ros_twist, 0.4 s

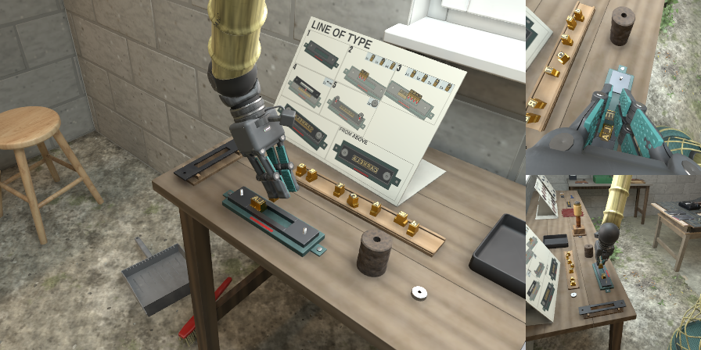R 714 -349 856, 1 -50 -87, -100 4 -3, 15. Base. Camera 150 -764 1416, 62 50 -61, 63 -77 0

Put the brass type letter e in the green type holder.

twist: {linear: {x: -0.017, y: 0.017, z: -0.053}, angular: {x: -0.02, y: 0.04, z: -0.05}}
gripper: {position: 0.000}
cmd_vel: {linear: {x: 0.000, y: 0.000}, angular: {z: 0.000}}
